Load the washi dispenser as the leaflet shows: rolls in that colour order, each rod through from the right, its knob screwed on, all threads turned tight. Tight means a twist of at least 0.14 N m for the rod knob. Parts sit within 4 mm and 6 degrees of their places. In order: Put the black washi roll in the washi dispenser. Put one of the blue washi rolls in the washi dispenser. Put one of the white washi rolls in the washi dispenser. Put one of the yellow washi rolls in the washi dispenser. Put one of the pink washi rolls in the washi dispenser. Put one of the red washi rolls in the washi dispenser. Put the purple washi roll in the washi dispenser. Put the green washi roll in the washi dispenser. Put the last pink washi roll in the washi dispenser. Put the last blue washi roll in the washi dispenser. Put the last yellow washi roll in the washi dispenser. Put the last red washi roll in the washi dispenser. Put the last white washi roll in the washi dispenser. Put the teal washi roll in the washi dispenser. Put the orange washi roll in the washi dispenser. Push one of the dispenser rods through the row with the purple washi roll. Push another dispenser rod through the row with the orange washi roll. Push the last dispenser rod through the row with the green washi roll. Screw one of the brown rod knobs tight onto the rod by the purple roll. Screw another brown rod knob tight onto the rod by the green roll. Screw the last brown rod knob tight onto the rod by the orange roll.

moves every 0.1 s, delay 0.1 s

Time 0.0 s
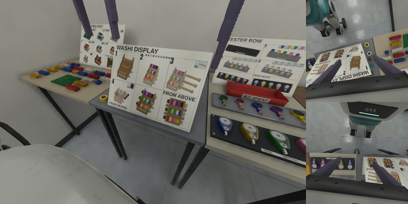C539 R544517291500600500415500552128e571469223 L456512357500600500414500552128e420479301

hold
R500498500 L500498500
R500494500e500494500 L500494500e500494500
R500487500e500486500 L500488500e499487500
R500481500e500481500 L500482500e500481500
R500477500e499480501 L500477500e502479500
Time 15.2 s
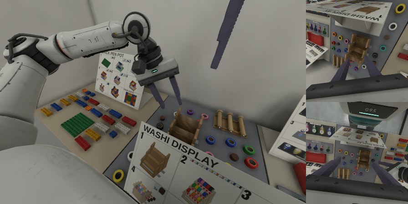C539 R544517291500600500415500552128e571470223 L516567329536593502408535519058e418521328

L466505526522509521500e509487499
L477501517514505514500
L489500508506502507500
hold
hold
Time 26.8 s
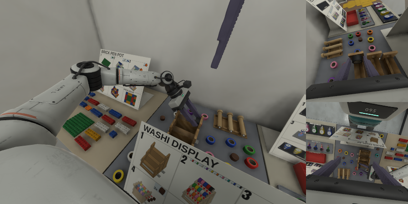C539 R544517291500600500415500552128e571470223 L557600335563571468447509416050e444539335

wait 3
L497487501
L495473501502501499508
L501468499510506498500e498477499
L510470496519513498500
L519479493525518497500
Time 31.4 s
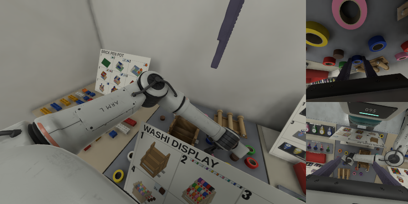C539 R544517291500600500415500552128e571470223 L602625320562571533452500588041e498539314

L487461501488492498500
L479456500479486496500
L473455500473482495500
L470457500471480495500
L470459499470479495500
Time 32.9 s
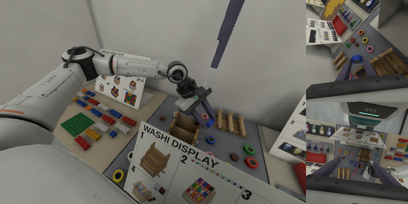C539 R544517291500600500415500552128e571470223 L559586320560578482428544447041e445528334

L472516500471480504500
L477515500477484503500
L483511500483489502500
L491506499491494502500
hold
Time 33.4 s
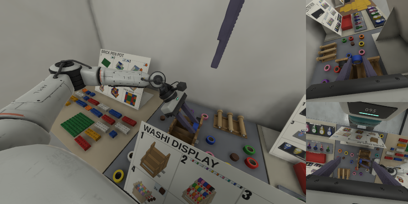C539 R544517291500600500415500552128e571470223 L546593320563570468447509416041e430537333

L500500500
hold
hold
L501500500
L502502500500501499500
L502510500
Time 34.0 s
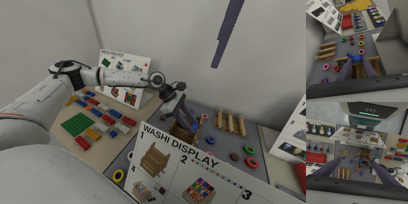C539 R544517291500600500415500552128e571470223 L546593320563571468447509415041e430538333

L501518500
L501523500
L501523499e502508500
L501519499e502505500
L501513500500500500510e502504500
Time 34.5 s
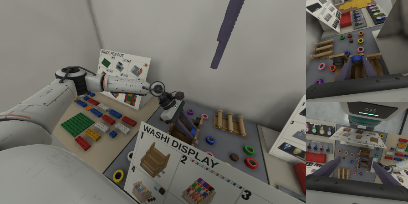C539 R544517291500600500415500552128e571470223 L547604320563570468447509416041e431543333

L500507500500500500509
hold
hold
hold
hold
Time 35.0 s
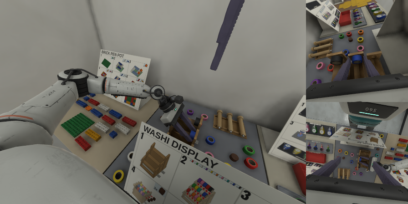C539 R544518291500600500415500552128e571470223 L547607320563570468447509416050e431544333

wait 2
L497486501
L493471504500499500508
L492464519499492501500
L493465535499484503500
L494471551498477504500
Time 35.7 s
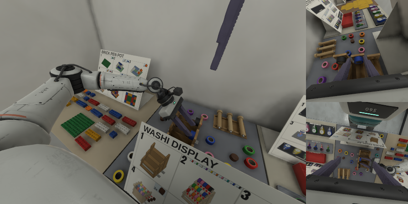C539 R544518291500600500415500552128e571470223 L545597324565570471451508413057e428539333

L495479561497472503500e494479497
L496486567497470501500
L496493568498470499500
L496506560498472498500
L496518549498477498500
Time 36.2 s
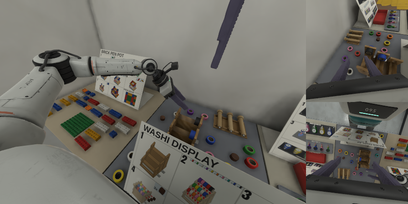C539 R544517291500600500415500552128e571470223 L543586356569572502500502400058e425530332

L498529529499487499500
L500536511500495499500
L500539502
L500537500
L500535500e506511502
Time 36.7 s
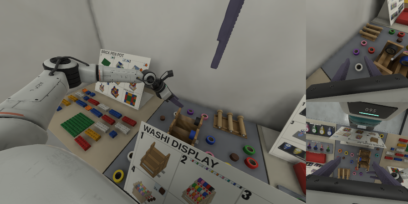C539 R544517291500600500415500552128e571470223 L542601371569571515522499403058e428535333

L500530500e505508501
L500517500e505506501
L500506499e500501500
hold
hold
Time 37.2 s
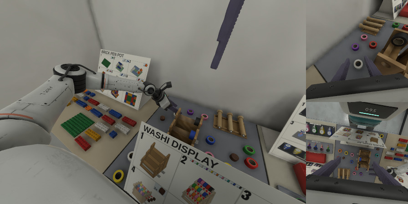C539 R544517291500600500415500552128e571470223 L542613371569571516522500402058e430539333

hold
hold
L499513501
L499526501501500501500
L499527500
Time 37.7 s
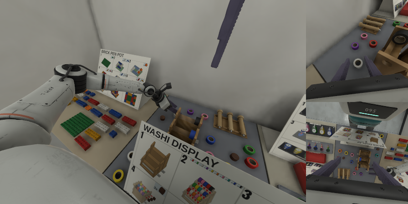C539 R544517291500600500415500552128e571470223 L541617371569571516522500402058e430540333

L500519500500499500500
L500510500
hold
hold
L500500500500500500480
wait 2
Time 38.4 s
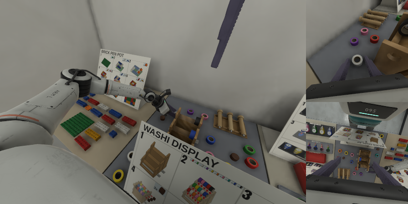C539 R544517291500600500415500552128e571470223 L541624370569571516523501403058e432544333

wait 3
L500500500500500500496
hold
hold
L500485500
L500468500
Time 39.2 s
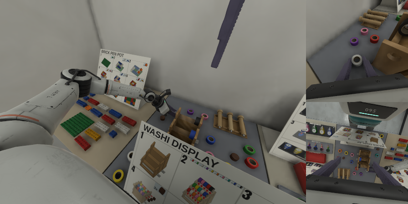C539 R544517291500600500415500552128e571470223 L541624370568571516523500403041e432544333

L500453500
L501444499499500500500
L500439496495497500500
L501441491490493500500
L500456485481486500500
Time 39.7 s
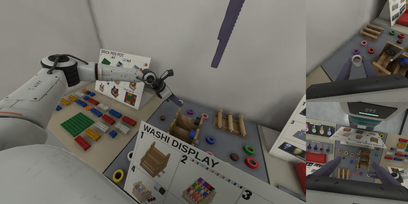C539 R544517291500600500415500552128e571470223 L541595369568572516527496404041e427533332

L500474478473480499500
L501489475470477499500e502488499
L501497475469476499500e502490499
L501501475469476499500e501493499
L501501475469476500500
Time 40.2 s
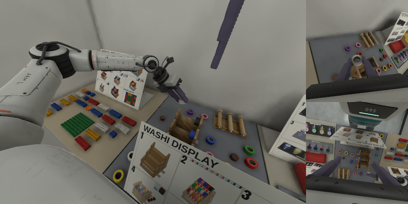C539 R544517291500600500415500552128e571469223 L541585357565576504560452436041e427524331

L501500476469476501500
L501500476470476502500
L500500475470476503500
L500500474470476504500
L500500475470476506500
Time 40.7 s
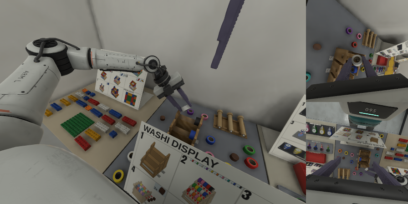C539 R544517291500600500415500552128e571470223 L542585344564576489577436503041e427522331

L501500475470476507500
L501500475470476507500
L501500475470476507500e502494499
L501503476470477507500e501495499
L501508477472478507500
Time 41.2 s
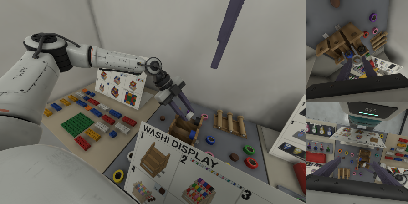C539 R544517291500600500415500552128e571470223 L542585330562574475567467567041e429519330

L500517484480485505500
L500524492489492502500
L500518497
hold
hold
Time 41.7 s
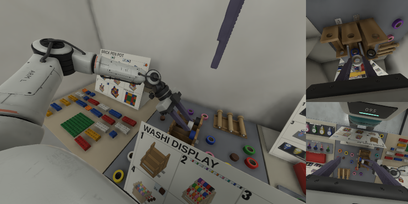C539 R544517291500600500415500552128e571470223 L542594324563571468553491585041e429522331

hold
L499501500500500501500
L499503499500500502500
L500510499
L500518499
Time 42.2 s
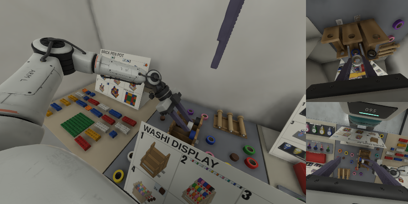C539 R544517291500600500415500552128e571470223 L542595323562572468553492584041e430521331

L500522500
L501522500
L501519499
L501514499501500500510
L500507500500500500509
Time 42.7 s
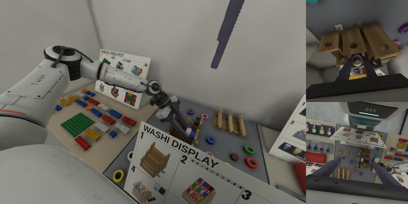C539 R544517291500600500415500552128e571470223 L542606323562572468553492584041e432526333

L500502500500500500500
hold
hold
hold
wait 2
L496486501
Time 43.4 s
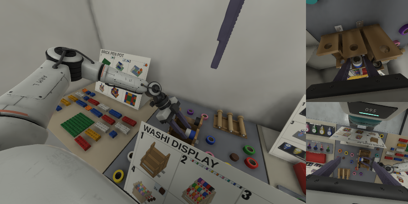C539 R544517291500600500415500552128e571470223 L542607323562572468553491584050e433527333

L490473501500501500508
L476471498500507501500
L460477494500514503500
L447488489500519504500
L440500482499523504500
